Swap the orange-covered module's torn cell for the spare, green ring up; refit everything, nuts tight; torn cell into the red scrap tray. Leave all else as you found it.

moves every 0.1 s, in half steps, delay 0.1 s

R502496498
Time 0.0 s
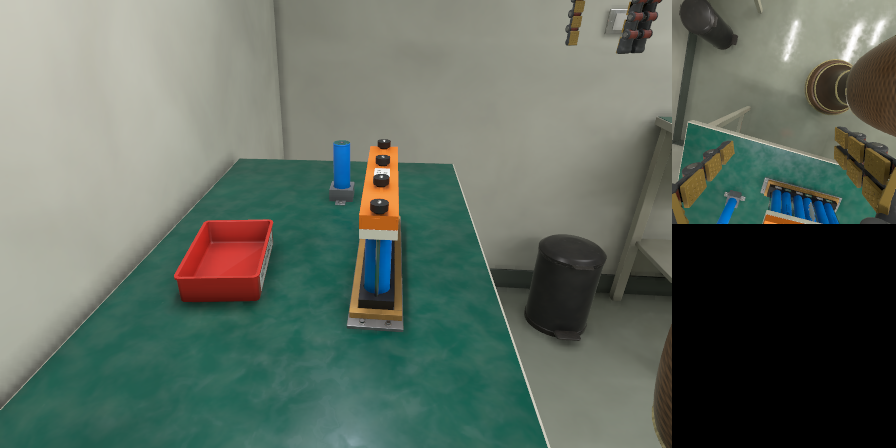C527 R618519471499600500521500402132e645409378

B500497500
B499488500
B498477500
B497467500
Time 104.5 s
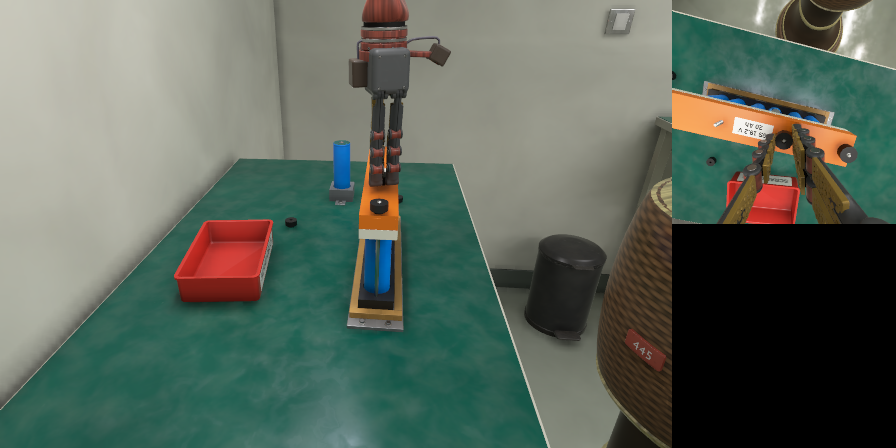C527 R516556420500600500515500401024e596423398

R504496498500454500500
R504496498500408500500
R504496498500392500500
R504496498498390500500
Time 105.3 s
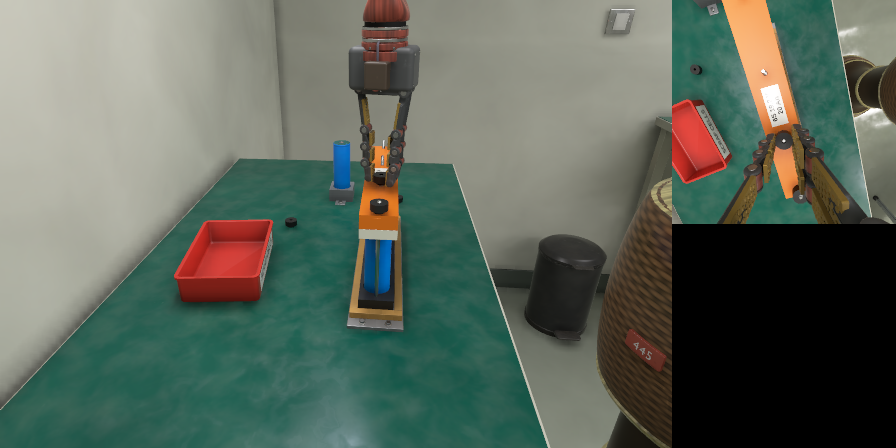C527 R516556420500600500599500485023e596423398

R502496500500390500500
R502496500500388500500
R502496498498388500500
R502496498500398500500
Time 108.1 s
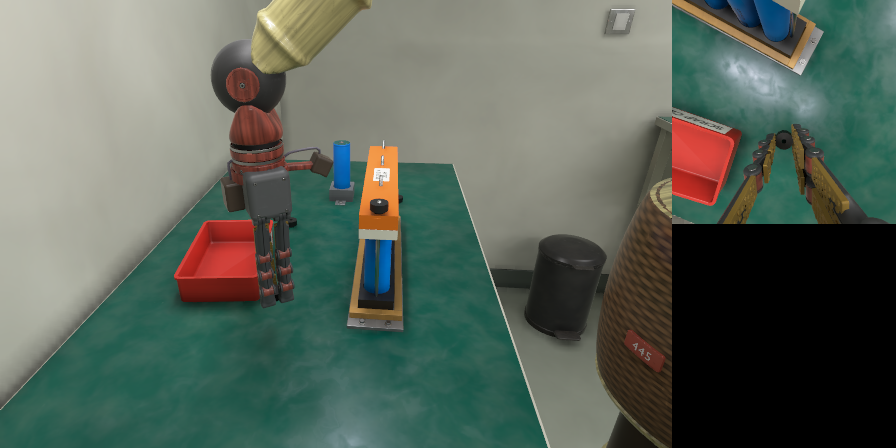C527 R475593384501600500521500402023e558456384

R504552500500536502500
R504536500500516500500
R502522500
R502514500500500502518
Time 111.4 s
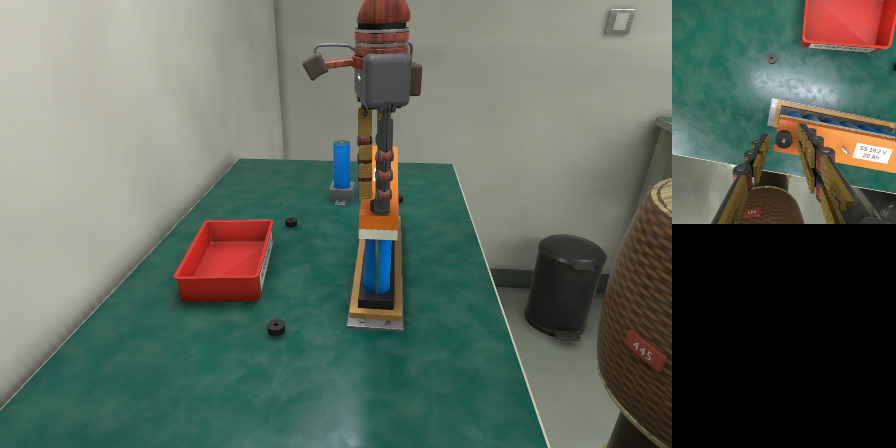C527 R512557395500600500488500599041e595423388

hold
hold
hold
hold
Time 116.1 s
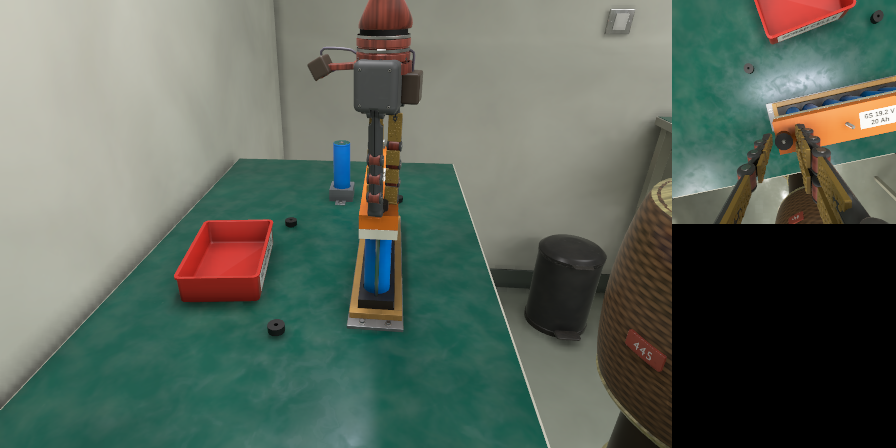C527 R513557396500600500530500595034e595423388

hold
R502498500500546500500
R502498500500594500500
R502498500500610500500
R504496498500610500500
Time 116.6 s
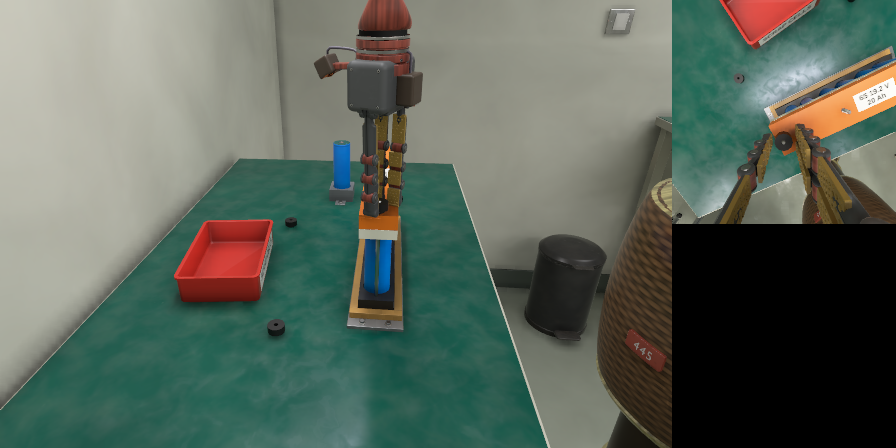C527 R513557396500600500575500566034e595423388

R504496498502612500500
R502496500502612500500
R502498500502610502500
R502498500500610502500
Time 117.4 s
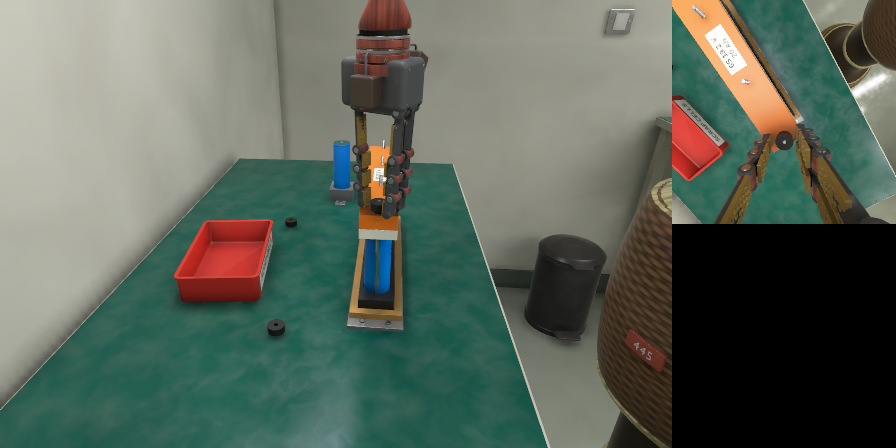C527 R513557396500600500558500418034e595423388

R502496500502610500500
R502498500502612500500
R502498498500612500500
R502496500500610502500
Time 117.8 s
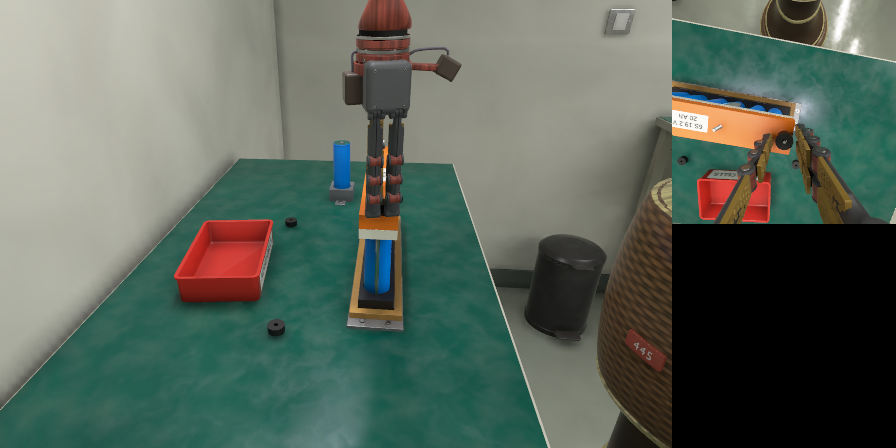C527 R513557396500600500488500401034e595423388

R502496500500610502500
R504496500500612500500
R504496500500612500500
R502496500502610500500
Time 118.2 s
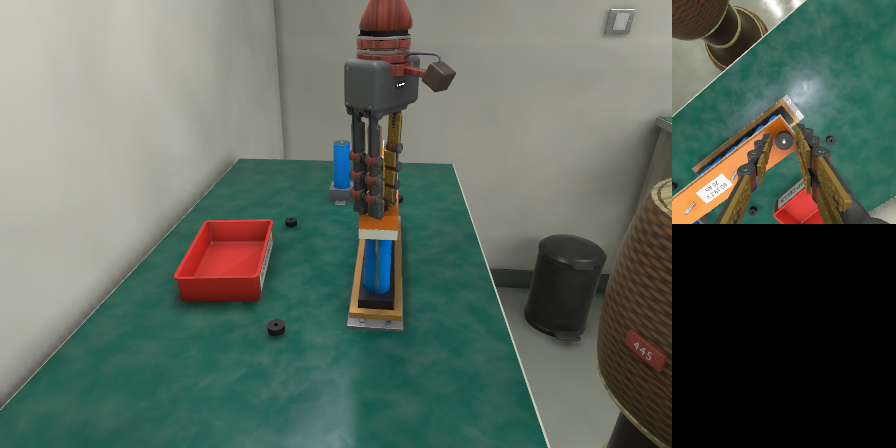C527 R513557396500600500418500443034e595423388

R502498500502610500500
R502498498500610500500
R502498500500610502500
R502496500500612502500
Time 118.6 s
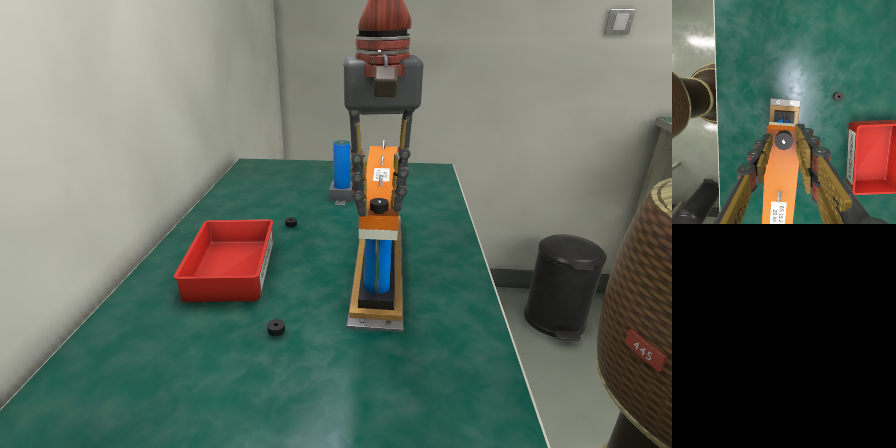C527 R513557396500600500405500532034e595423388

R504496500500612500500
R502496500502610500480
R502496498502610500500
R502498498500604502500
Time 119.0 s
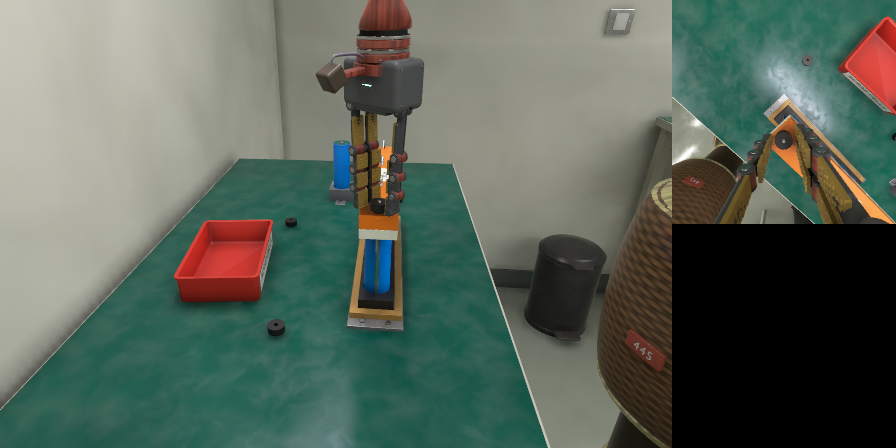C527 R513557395500600500460500592034e595423388

R502498500500566502500
hold
hold
hold
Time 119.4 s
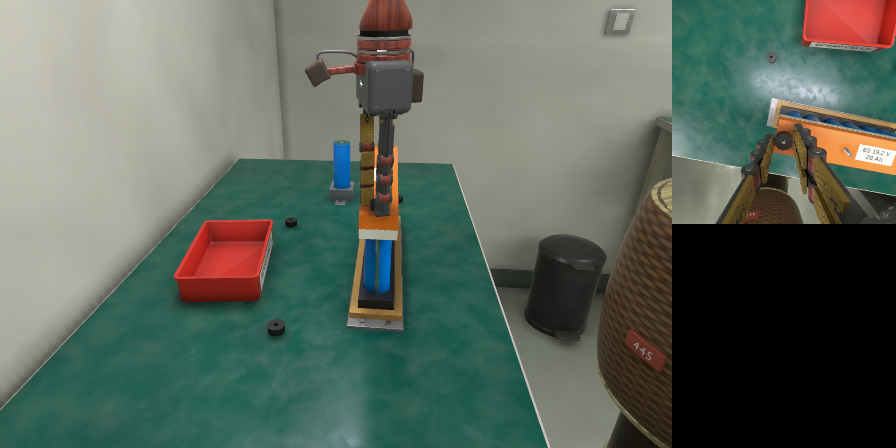C527 R513557395500600500488500599024e595423388

hold
hold
R502496502500454500500
R502496502500408500500
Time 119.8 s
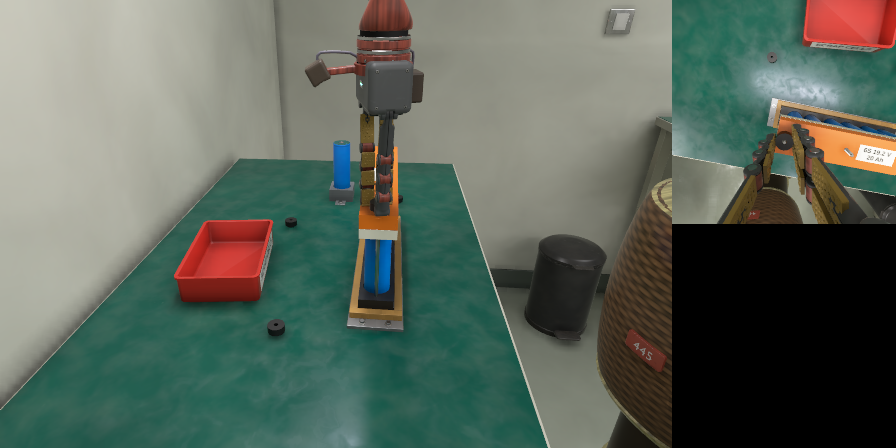C527 R513557395500600500475500597023e595423388

R502496502500390500500
R502496502500388500500
R502496502500386500500
R502496502500386500500
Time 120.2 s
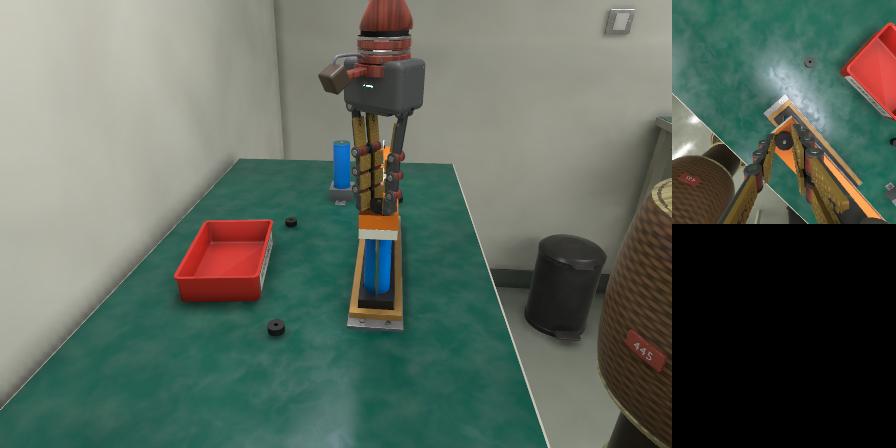C527 R513557395500600500412500547023e596423388

R502496500500388498500
R502496500500388498500
R502496500500388498500
R500496500500388498500
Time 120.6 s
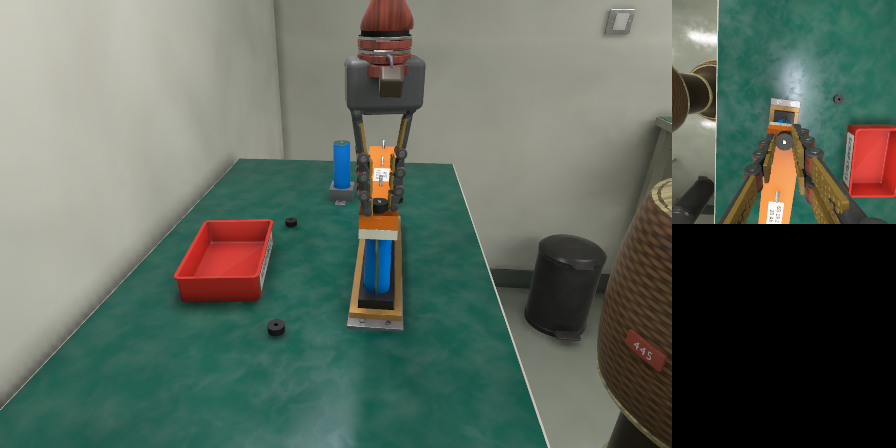C527 R513557395499600500403500476023e596423388

R500496500500390498500
R502496500500390498500
R502496500500388498500
R502496500500388498500
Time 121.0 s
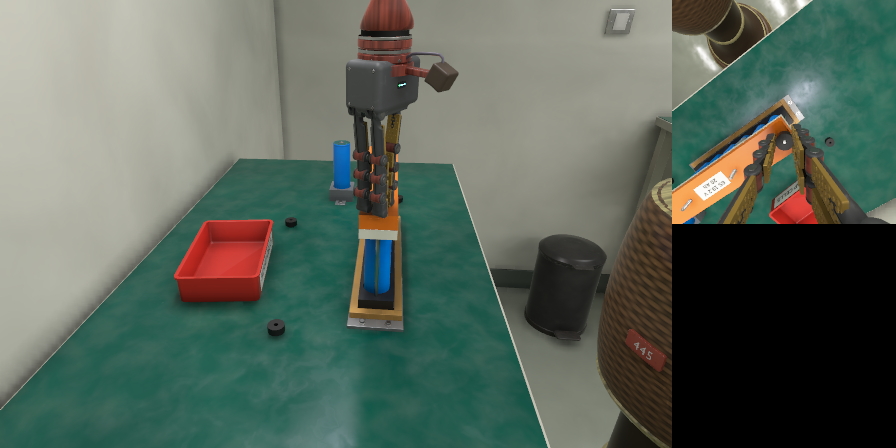C527 R513557396500600500453500412023e596423388

R502496498500390498500
R502496498500390500500
R502496498500388500500
R502496498500388500500
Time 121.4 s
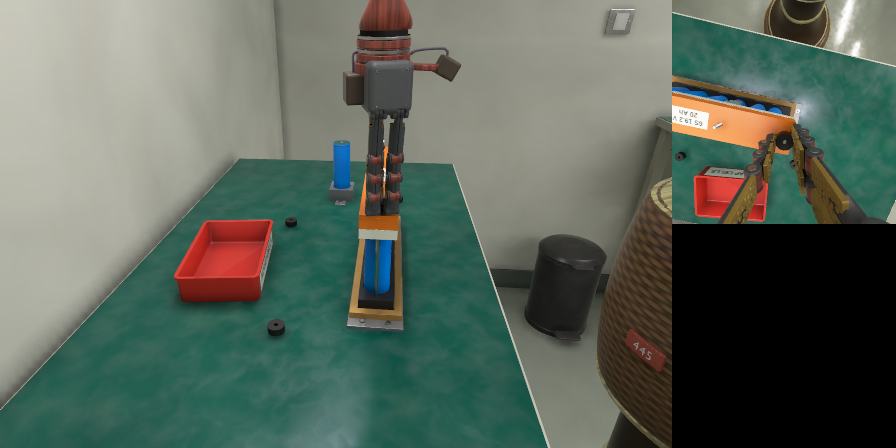C527 R513557396500600500544500410023e596423388

R502496498500390498500
R502496498498390498500
R504496498498388498500
R504496500498388500500
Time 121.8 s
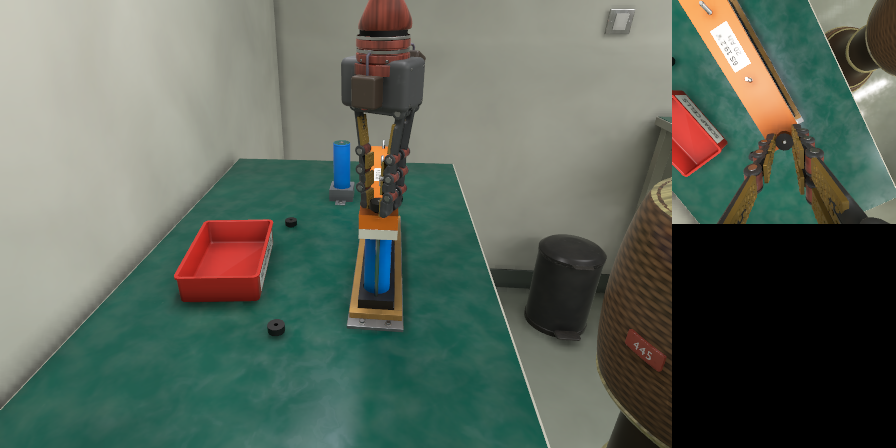C527 R513557396500600500593500462023e595423388

R504496500500388498500
R504496500500390498500
R504496500500390498500
R504496500500388498500
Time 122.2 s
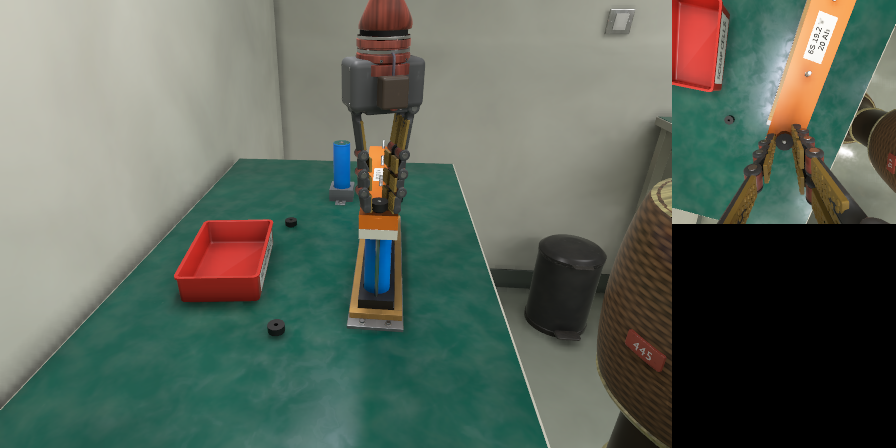C527 R513557395500600500585500552023e596423388

R504496500500388498500
R504496500500396498511
R504496500500436498500
R504496502500478498500
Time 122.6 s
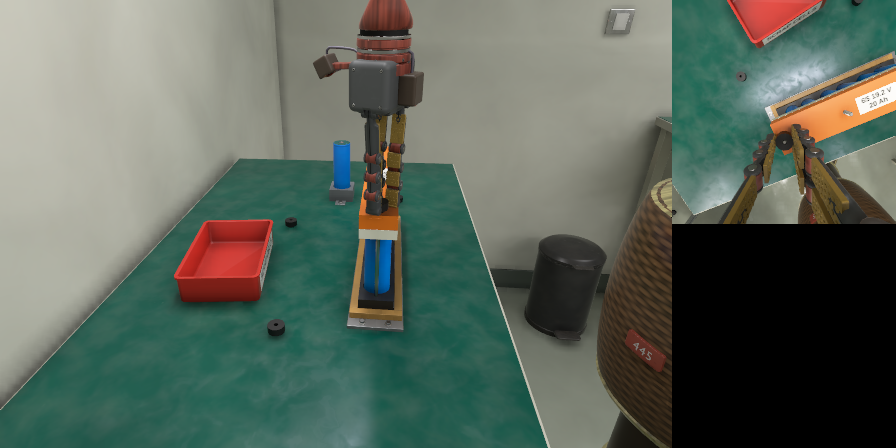C527 R513557395500600500532500595023e596423388

hold
R502496500500500500500
hold
hold
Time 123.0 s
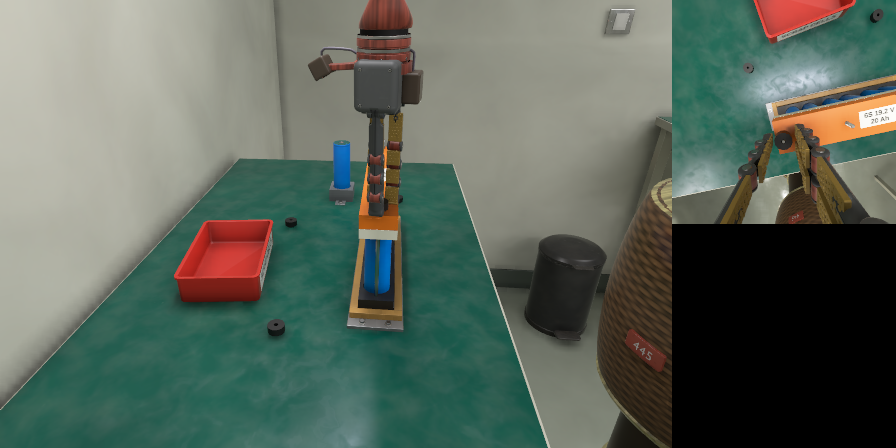C527 R513557395500600500530500595034e596423388

hold
R502496500500548500500
R504496500500594500500
R504496500500610500500
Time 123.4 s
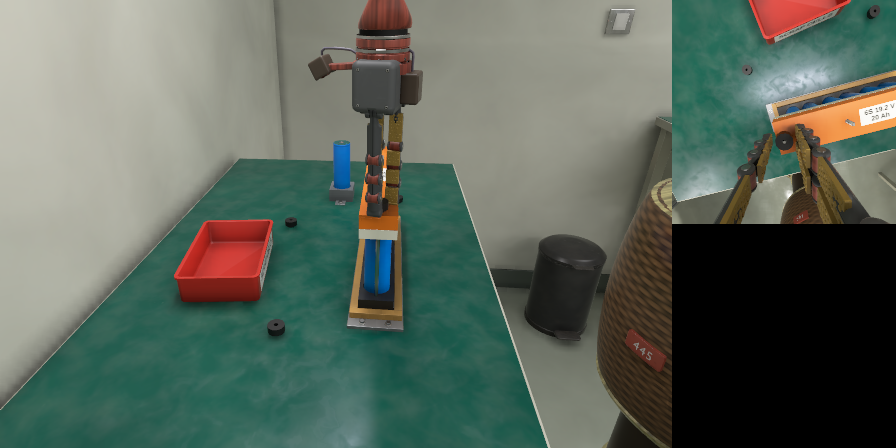C527 R513557395500600500552500585034e595423388

R502498500502610500500
R502498500502610500500
R502498500500612500500
R502496500500612502500
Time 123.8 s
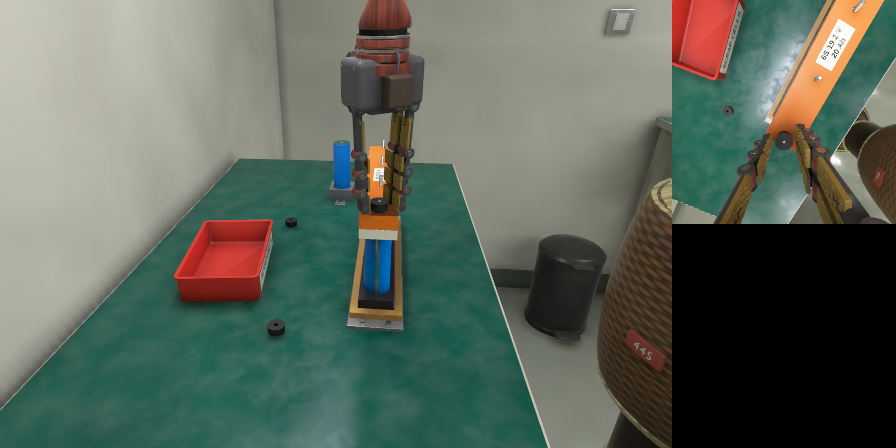C527 R513557395500600500600500509034e595423388

R502496500502610500500
R504496500502610500500
R502498500500612500500
R502498500500612500500
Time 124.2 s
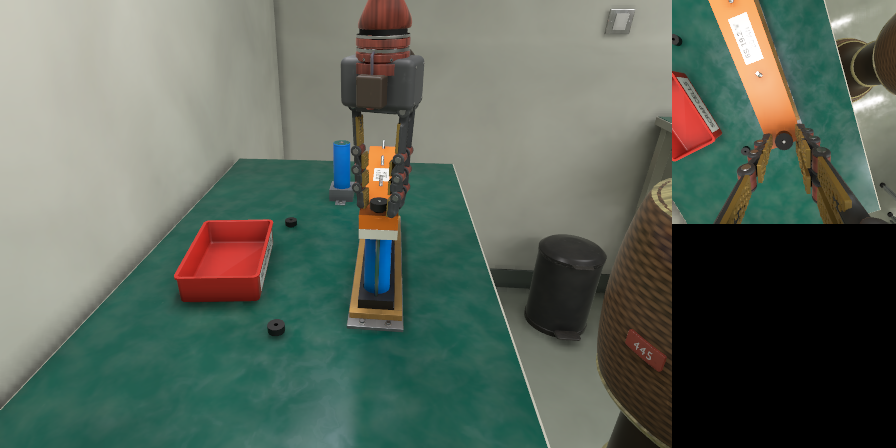C527 R513557395500600500573500432034e595423388

R502496500502610500500
R502496500502610500500
R504496500500612502500
R504498500500612502500
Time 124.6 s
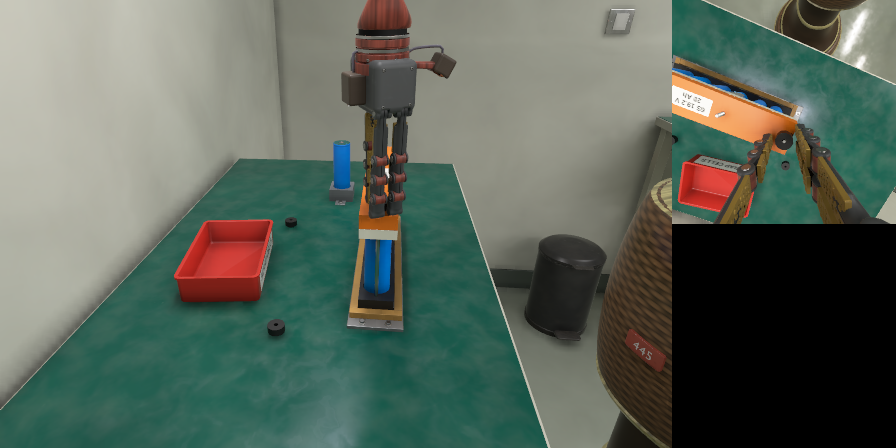C527 R513557395500600500498500400034e596423388

R502496500500610500500
R500496500500610500500
R502496500502610500500
R504498500502610500500
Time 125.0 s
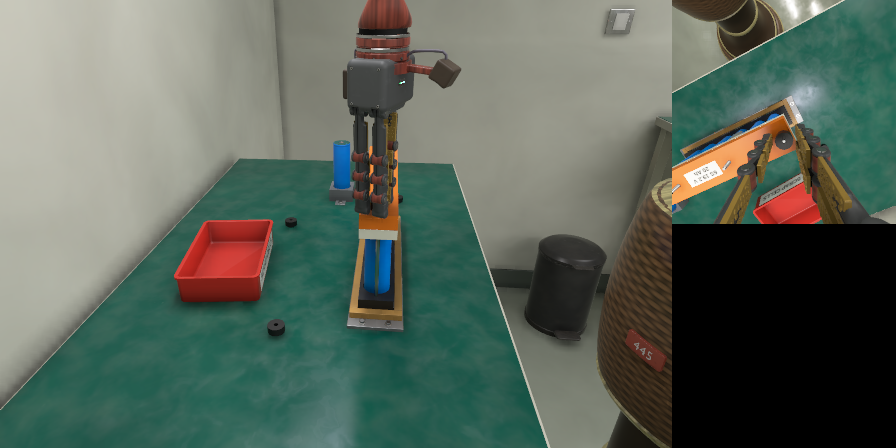C527 R513557396500600500425500434034e595423388

R504498498500612502500
R502496500500612502500
R502496500500610500500
R502496500500610500500
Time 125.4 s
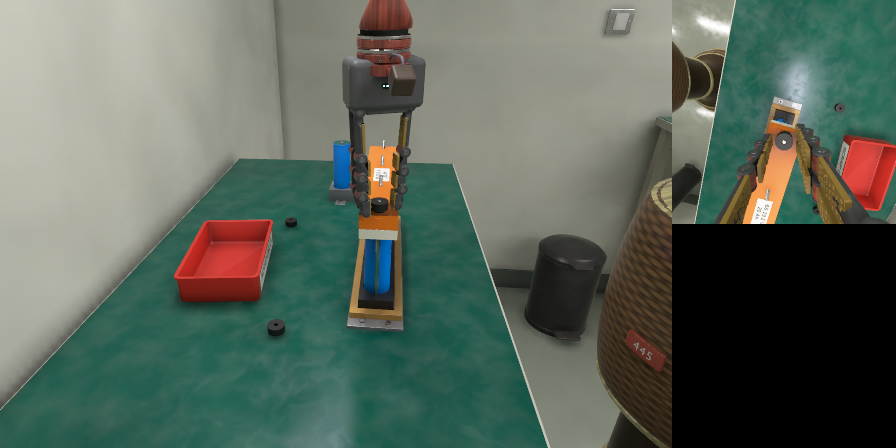C527 R513557396500600500400500502034e595423388

R502498500500612500500
R502498500502612500500
R502498500502610500480
R502496498502610502500
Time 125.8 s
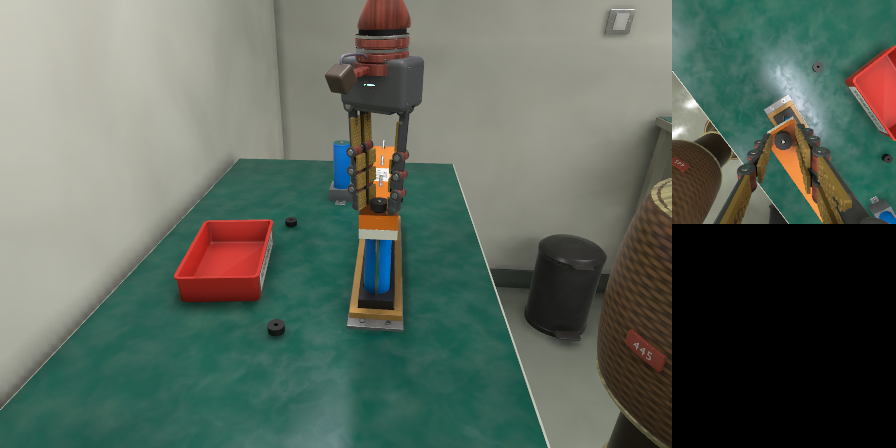C527 R513557396501600500434500575034e595424388

R504496500500604502500
R504496500500564500500
R502496500500522500500
hold
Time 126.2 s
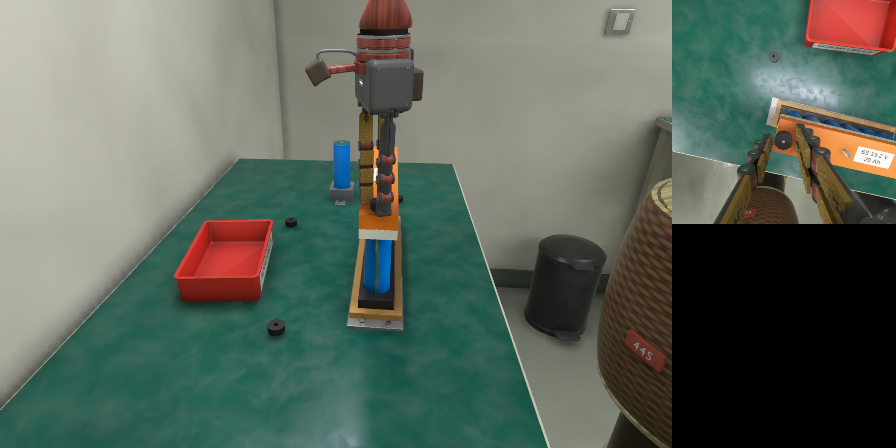C527 R513557396500600500488500599027e595423388

hold
hold
hold
R502498500500454500500
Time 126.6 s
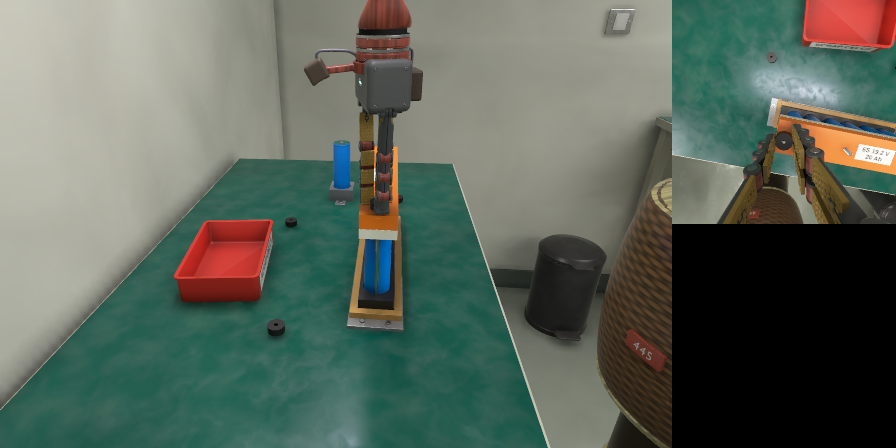C527 R513557395500600500488500599023e595423388

R502498500500408500500
R504498500500390500500
R502498500500390500500
R502498500498390500500
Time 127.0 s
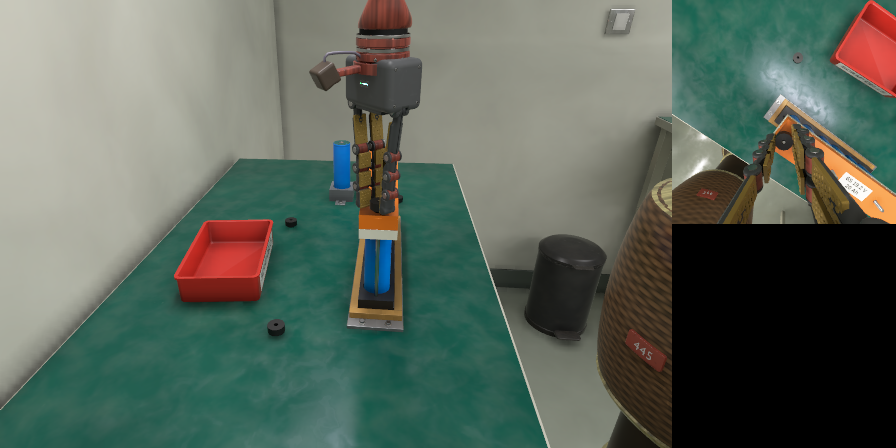C527 R513557395500600500423500564023e596423388

R502498500498388500500
R502498502500388500500
R502498502500390498500
R502498502500390498500
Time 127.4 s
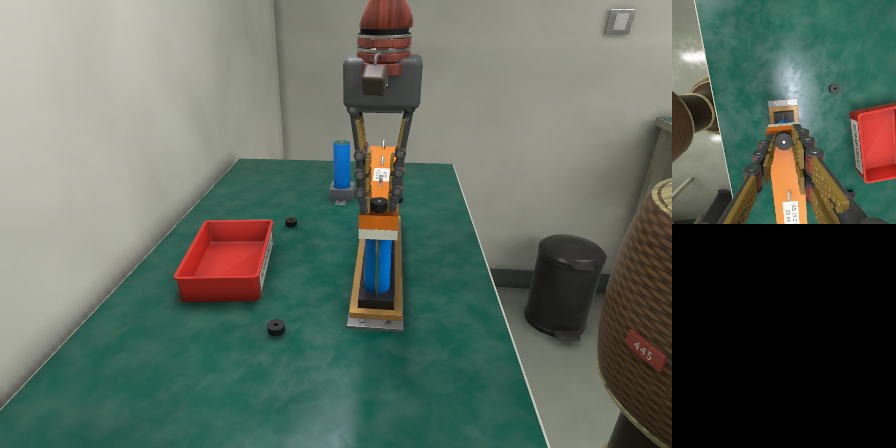C527 R513557395500600500401500486023e596423388

R502498502500388498500
R502498502500388498500
R502498502500388498500
R502498500500390498500
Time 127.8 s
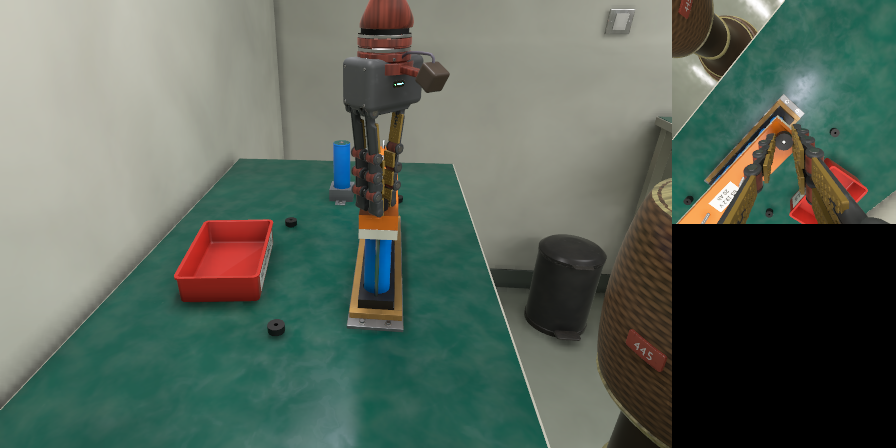C527 R513557395500600500436500423023e596423388

R502498500500390498500
R502498500500388498500
R502498500500388498500
R502498500500390500500
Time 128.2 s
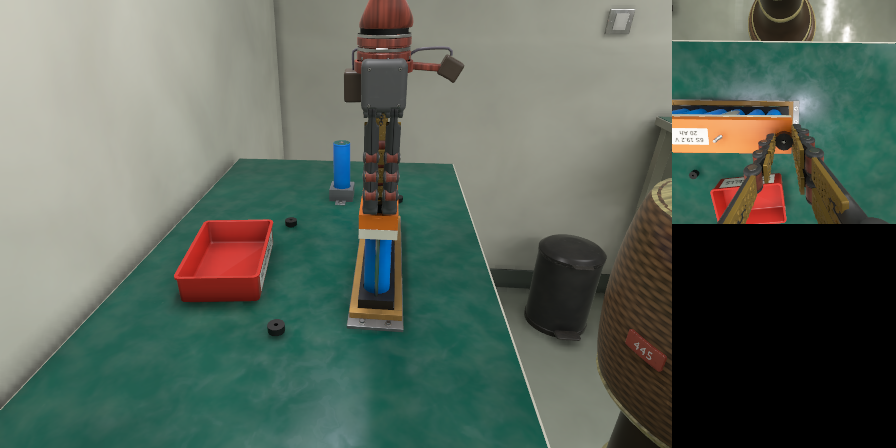C527 R513557395500600500514500401023e596423388

R502498500500390500500
R502498500500388500500
R502498500498388500500
R502498500498388500500
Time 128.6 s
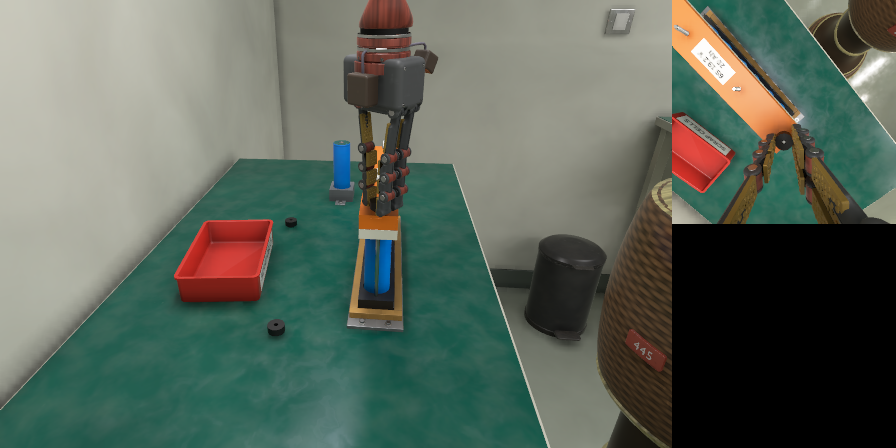C527 R513557396500600500583500444023e596423388

R502498500500390498500
R502498500500390498500
R502498500500388500500
R502498500498388500500
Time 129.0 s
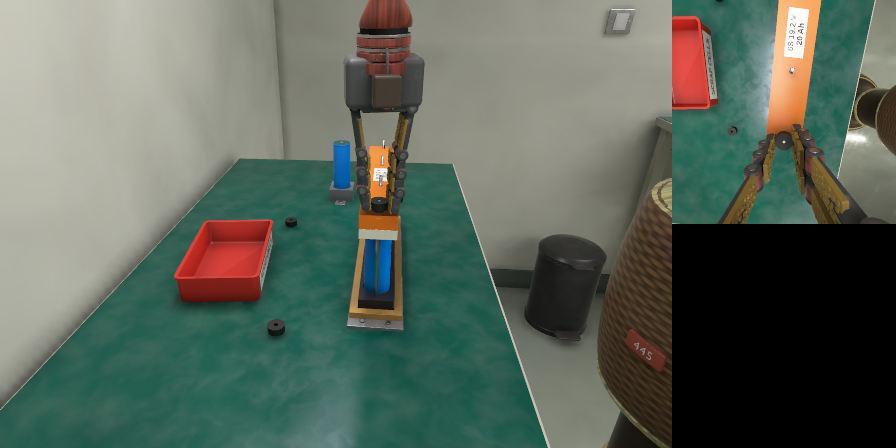C527 R513557396500600500597500524023e596423388

R502498500498390498500
R502498500500390498500
R502498500500396500511
R502498500500434500500
